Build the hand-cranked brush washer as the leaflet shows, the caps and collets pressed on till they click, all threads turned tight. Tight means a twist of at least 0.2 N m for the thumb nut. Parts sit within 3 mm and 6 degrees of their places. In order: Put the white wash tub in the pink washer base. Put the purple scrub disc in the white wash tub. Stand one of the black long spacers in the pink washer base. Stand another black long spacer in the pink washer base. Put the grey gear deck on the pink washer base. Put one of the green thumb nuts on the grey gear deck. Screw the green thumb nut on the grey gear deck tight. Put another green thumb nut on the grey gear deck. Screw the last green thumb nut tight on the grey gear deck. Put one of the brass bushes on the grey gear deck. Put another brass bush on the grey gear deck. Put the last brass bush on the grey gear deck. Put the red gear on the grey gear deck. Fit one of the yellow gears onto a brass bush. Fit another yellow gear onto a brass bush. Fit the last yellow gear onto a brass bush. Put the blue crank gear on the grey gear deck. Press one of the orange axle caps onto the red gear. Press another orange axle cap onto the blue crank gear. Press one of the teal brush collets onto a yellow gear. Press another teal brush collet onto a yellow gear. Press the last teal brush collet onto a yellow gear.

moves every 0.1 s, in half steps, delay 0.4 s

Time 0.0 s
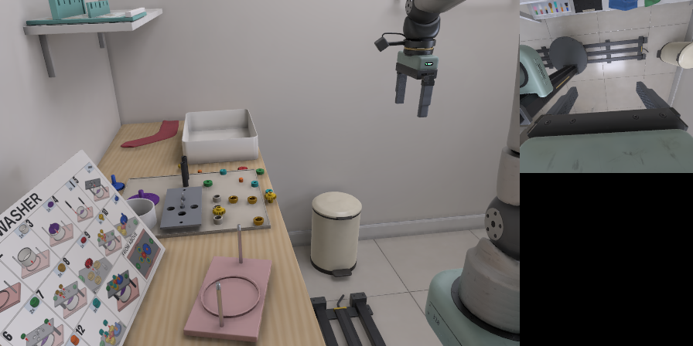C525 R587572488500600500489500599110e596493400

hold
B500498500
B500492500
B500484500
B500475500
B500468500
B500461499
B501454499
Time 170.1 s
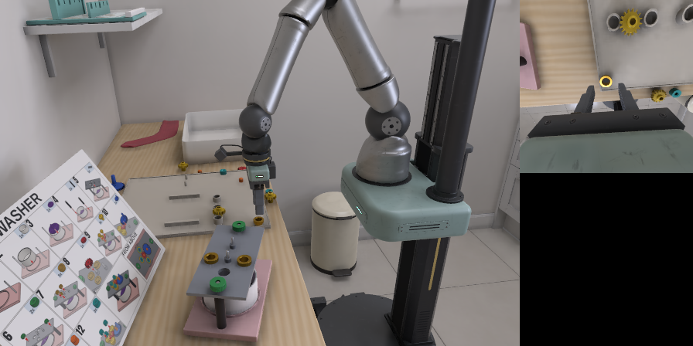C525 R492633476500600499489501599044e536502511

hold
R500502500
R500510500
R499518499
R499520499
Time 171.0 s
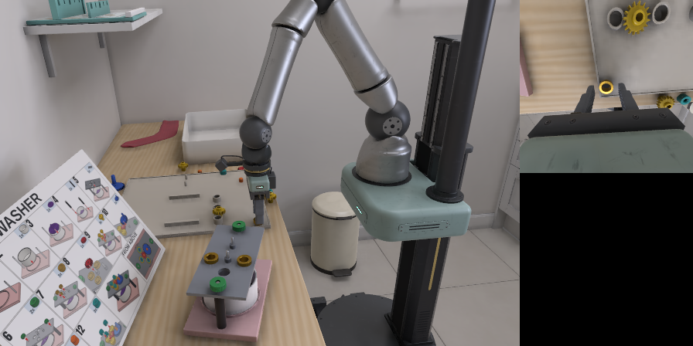C525 R492639475500600500489500599044e531505509

R500498500501500501460
R500500500501500501460
R500500500500500500473
hold
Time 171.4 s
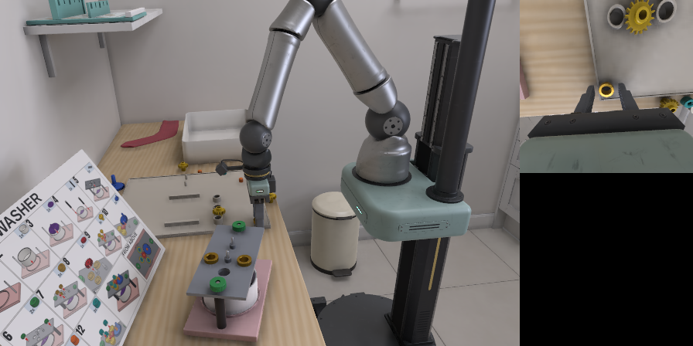C525 R492641475500600500489500599044e529506508

hold
hold
hold
hold
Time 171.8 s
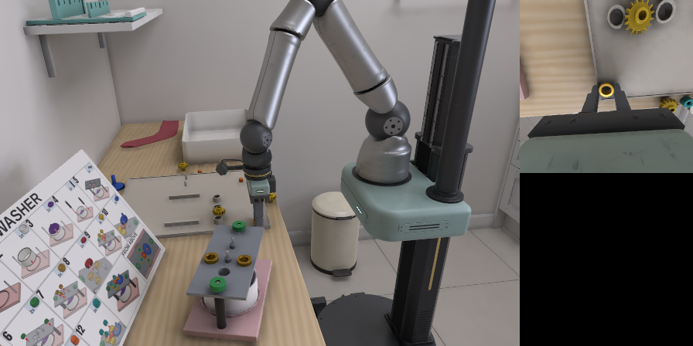C525 R492641475500600500489500599027e529506508

R500472500
R500444500500498500500
R500424500500484500500
R500416497500472500500
R497414483500466500500
R492420462501464499500
R487438438501464499500
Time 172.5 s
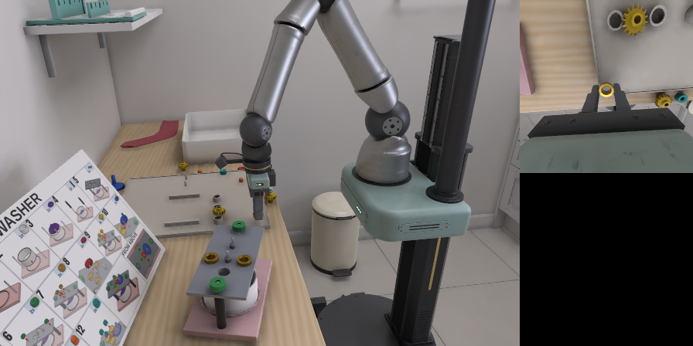C525 R492635475499600500488500599027e534503510

R486458421500464500500e480510492
R483474410499464499500e460518487
R481482406499464499500e453524477
R483486404500464500500e450526472
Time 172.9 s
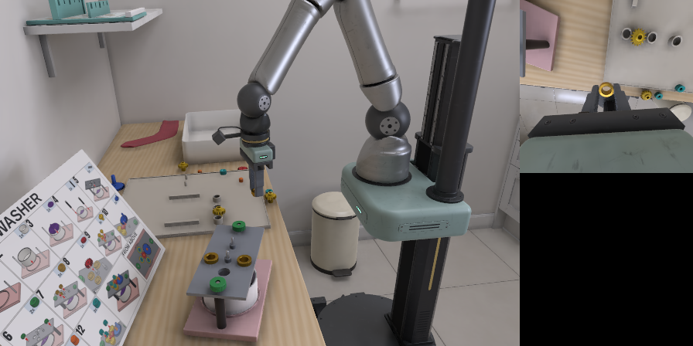C525 R491616471500600500464499593027e546497512

R483486407499464501500
R483488407499464501500
R483488404500464500500
R483486404500466500500
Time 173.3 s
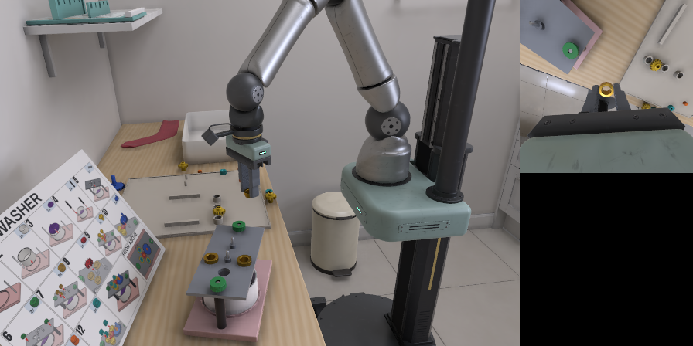C525 R488609452500600500439500580027e538501508

R483488407500466500500
R483488407499464501500
R481492406499464501500
R483502410500464500500
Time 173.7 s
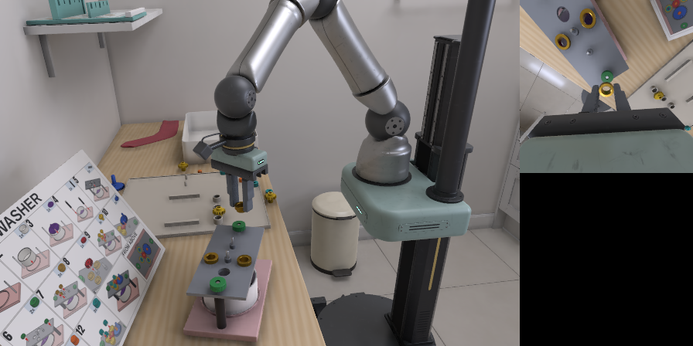C525 R484606431500600500420500560027e527508500

R485516417500466500500e467560442
R490538449499476501500
R497554480499484501500
R500548497
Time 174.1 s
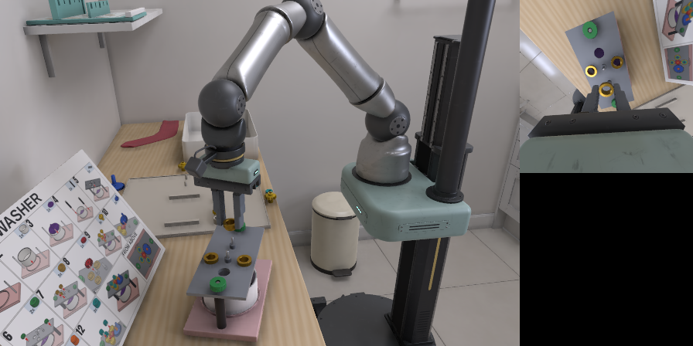C525 R479603410500600500406500535027e518518487

R500534500
R499516501
R499504501
hold
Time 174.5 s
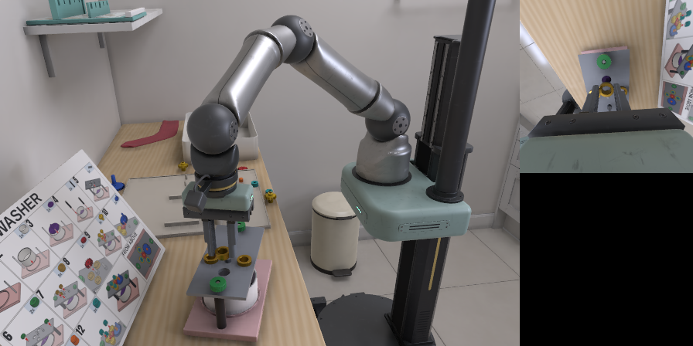C525 R477611398500600501401500516027e512529478

hold
R500502500
R500506500
R500510500
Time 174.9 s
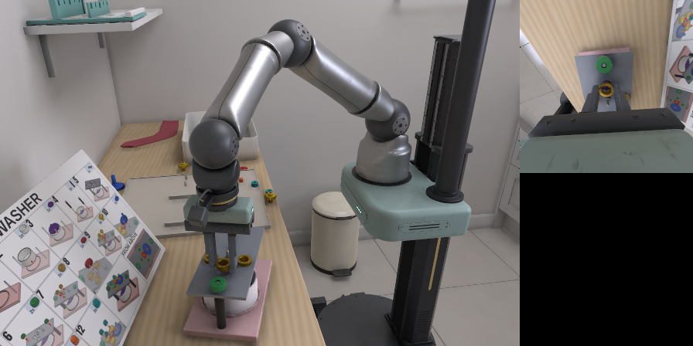C525 R477615398500600500401500515027e511530477

R500512500
R500512500
R500510500
R501506499
hold
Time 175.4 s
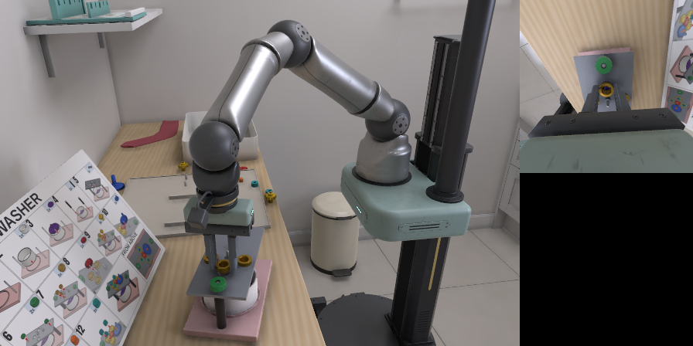C525 R477617398500600500401500516027e511531477

hold
hold
R500500500500500500510
hold
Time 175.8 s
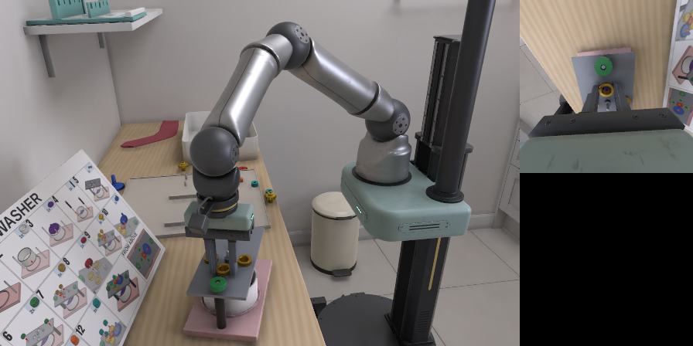C525 R477619398500600500401500516027e511531477

hold
hold
hold
hold
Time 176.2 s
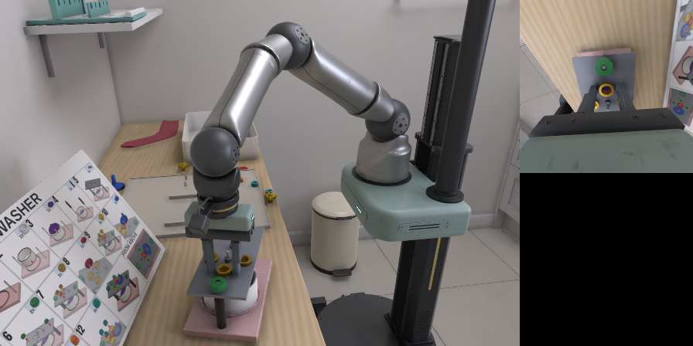C525 R477619398500600500401500516037e511531477

R500472500
R502444504500500500513
R501436528500498500500
R498446555500496500500
R500472582500496500500e511458570
R502498600500496500500
R501512608501496499500
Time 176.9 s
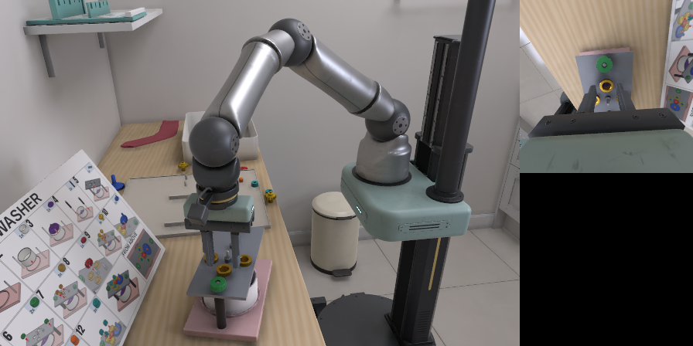C525 R477613398500600500401500516048e512529478

R501516608501496499500
R501518605499496499500
R501516608500496500500
R501516608501496499500e525476567
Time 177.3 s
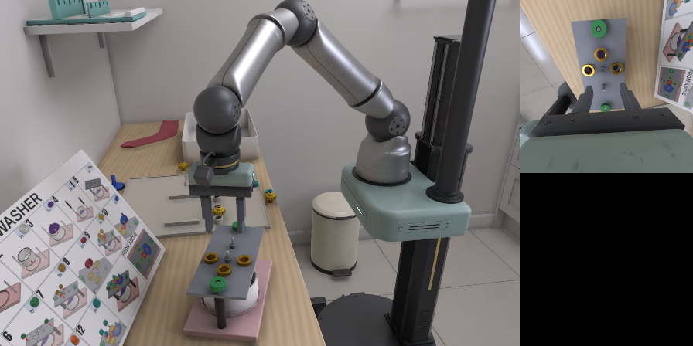C525 R477606415499600500401499513050e516519492

R499518606501496499500e525482564
R498518608500496500500e529482560
R502516606500496500500
R501516608
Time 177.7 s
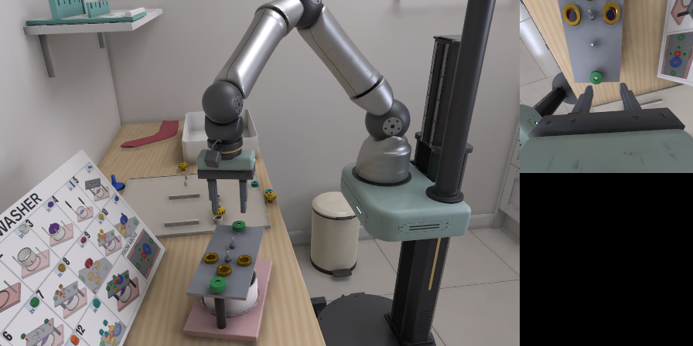C525 R478610439499600500400499509050e522511508

R499518606500496500500
R499518606
R501518608501496499500
R499516606501496499500e524498550
